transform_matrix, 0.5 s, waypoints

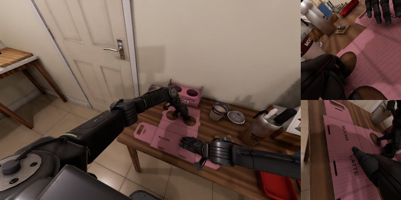R 384 -78 20, -13 -12 -98, 73 66 -17, 24, tips 47 87 62, 22 119 84, 3 128 86, -14 121 82, -34 104 70. L 594 17 -2, 0 0 -100, 0 100 0, 30, tips 12 -10 91, 13 -69 91, 5 -37 62, -8 -34 55, -18 -33 50. Base. Head 22 45. Camera 129 30 598, 65 27 -71, 38 -93 0
right matrix: -0.673 0.728 -0.127 0.384 0.739 0.663 -0.117 -0.078 -0.001 -0.173 -0.985 0.020; gripper: 0.024; thumb: 0.047 0.087 0.062; index: 0.022 0.119 0.084; middle: 0.003 0.128 0.086; ring: -0.014 0.121 0.082; little: -0.034 0.104 0.070
left matrix: -1.000 0.005 0.002 0.594 0.005 1.000 0.002 0.017 -0.002 0.002 -1.000 -0.002; gripper: 0.030; thumb: 0.012 -0.010 0.091; index: 0.013 -0.069 0.091; middle: 0.005 -0.037 0.062; ring: -0.008 -0.034 0.055; little: -0.018 -0.033 0.050
base: 0.000 0.000 0.000
head: 0.388 0.792

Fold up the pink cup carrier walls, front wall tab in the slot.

right thumb: 0.046 0.087 0.062; index: 0.022 0.121 0.080; ring: -0.014 0.122 0.082; little: -0.034 0.105 0.070
left matrix: -1.000 0.005 0.001 0.594 0.005 1.000 0.002 0.017 -0.001 0.002 -1.000 -0.003; gripper: 0.019; thumb: 0.014 -0.017 0.091; index: 0.014 -0.059 0.092; little: -0.018 -0.032 0.050
